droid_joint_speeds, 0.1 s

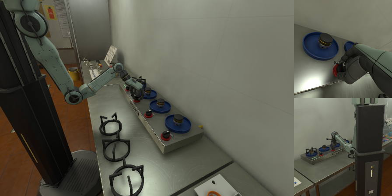R joints -35 7 115 -22 -91 33, 532 246 109, 2 3 -100, 100 -7 2, 29, tips 19 31 148, 31 79 150, 7 78 149, -13 51 68. Torso joints 720. Base. Camera 689 -642 603, -8 87 -48, 99 11 4

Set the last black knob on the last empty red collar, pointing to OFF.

[0.00, -0.01, -0.03, 0.00, 0.04, 0.02, 0.87, 0.000, 0.000, 0.000, 0.000, 0.000, 0.000, 0.000, 0.000, 0.000, 0.000, 0.000, 0.000, 0.000, 0.000, 0.000, 0.00]
